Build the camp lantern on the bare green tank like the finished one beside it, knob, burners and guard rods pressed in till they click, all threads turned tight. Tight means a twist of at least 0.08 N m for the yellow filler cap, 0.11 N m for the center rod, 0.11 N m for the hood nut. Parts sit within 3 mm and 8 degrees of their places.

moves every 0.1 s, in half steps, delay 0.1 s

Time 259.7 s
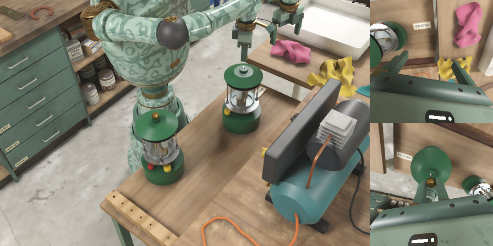C547 R539720536500600500484500401024e481661493 L582728575500600500586500551110e569665646

hold
hold
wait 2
R498502501
R500506503
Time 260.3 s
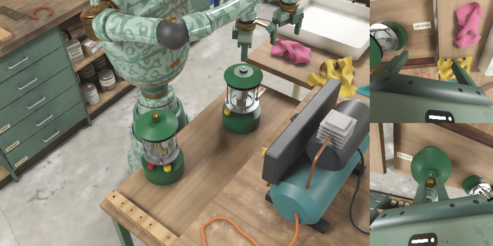C547 R539720536500600500484500401024e481661493 L582728576500600500586500551110e569665646

R500520503
R500534500
R499538498
R499532498
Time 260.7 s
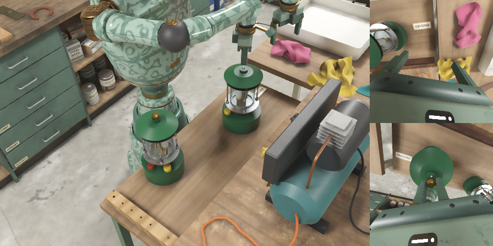C547 R539725536500600500485500401024e482664493 L582728576500600500586500551110e569665646

R498524501
R498516501499500498500
R500512500
R500512500
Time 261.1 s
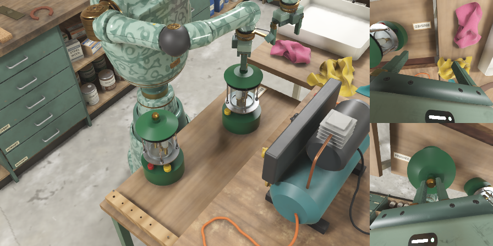C547 R539730536500600500485500401024e482667493 L582728576500600500586500551110e569665646

hold
hold
hold
R502506499500524500500
R500504497500550500500
